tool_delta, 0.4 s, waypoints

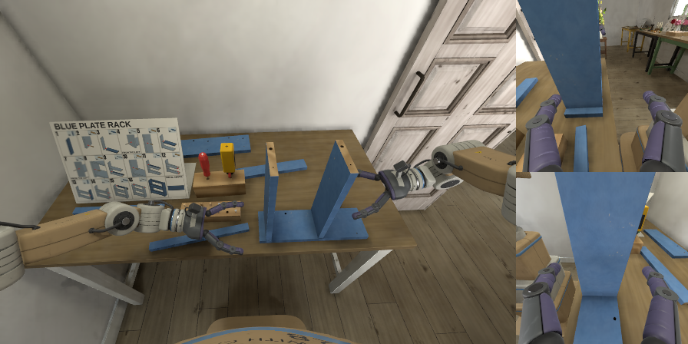R 257 485 349, -95 32 -4, -4 0 100, 126, tips 0 -72 146, 0 71 147. L -54 543 278, 96 26 4, 4 0 -100, 126, tips 0 71 146, 0 -71 147. Base. Camera 675, 0 75 66, 100 0 0

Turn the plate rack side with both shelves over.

R502498502500500500500t500500500i500500500 L500502498500500500501t500500500i500501500 B512492500
